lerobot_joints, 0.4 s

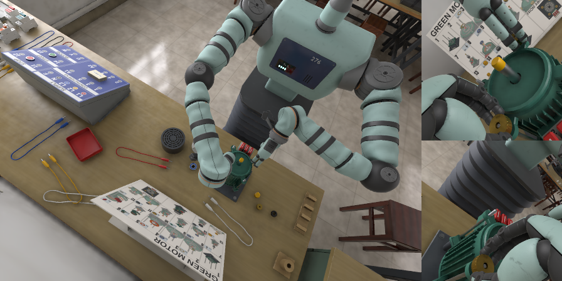R joints 80 22 -72 54 158 -126 -72, 466 -47 975, 0 0 -100, -96 27 0, 17, tips 14 24 104, 20 55 105, 5 54 105. L joints 73 40 -81 131 76 -119 146, 369 50 975, 0 -1 -100, -100 0 0, 17, tips 13 -24 104, 21 -54 105, 5 -54 104. Torso joints 314. Base. Camera 748 -48 1659, -45 -11 -89, -51 85 15
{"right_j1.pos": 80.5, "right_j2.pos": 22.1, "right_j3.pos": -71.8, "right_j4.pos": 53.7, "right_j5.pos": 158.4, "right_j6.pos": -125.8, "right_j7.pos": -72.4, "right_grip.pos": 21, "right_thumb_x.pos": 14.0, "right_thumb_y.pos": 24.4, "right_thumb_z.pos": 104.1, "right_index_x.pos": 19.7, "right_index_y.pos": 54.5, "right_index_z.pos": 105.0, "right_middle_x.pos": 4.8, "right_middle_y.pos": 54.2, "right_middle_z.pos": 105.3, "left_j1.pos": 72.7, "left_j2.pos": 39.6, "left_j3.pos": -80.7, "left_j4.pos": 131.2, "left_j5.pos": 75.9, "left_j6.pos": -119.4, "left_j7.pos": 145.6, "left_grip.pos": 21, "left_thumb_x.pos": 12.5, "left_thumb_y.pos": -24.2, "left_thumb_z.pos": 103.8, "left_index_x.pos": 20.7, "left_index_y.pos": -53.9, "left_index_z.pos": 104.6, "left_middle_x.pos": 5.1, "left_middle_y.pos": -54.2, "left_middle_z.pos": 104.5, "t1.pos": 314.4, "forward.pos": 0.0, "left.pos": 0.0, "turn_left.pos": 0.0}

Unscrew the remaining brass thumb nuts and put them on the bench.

{"right_j1.pos": 75.7, "right_j2.pos": 31.7, "right_j3.pos": -68.9, "right_j4.pos": 67.6, "right_j5.pos": 147.6, "right_j6.pos": -101.4, "right_j7.pos": -58.6, "right_grip.pos": 27, "right_thumb_x.pos": 13.9, "right_thumb_y.pos": 22.9, "right_thumb_z.pos": 104.3, "right_index_x.pos": 19.7, "right_index_y.pos": 56.2, "right_index_z.pos": 105.3, "right_middle_x.pos": 4.8, "right_middle_y.pos": 55.8, "right_middle_z.pos": 105.3, "left_j1.pos": 68.7, "left_j2.pos": 48.9, "left_j3.pos": -77.3, "left_j4.pos": 132.8, "left_j5.pos": 62.3, "left_j6.pos": -88.9, "left_j7.pos": 100.9, "left_grip.pos": 26, "left_thumb_x.pos": 12.4, "left_thumb_y.pos": -22.8, "left_thumb_z.pos": 104.0, "left_index_x.pos": 20.8, "left_index_y.pos": -55.3, "left_index_z.pos": 104.8, "left_middle_x.pos": 5.2, "left_middle_y.pos": -55.5, "left_middle_z.pos": 104.8, "t1.pos": 314.2, "forward.pos": 0.1, "left.pos": 0.0, "turn_left.pos": 0.0}
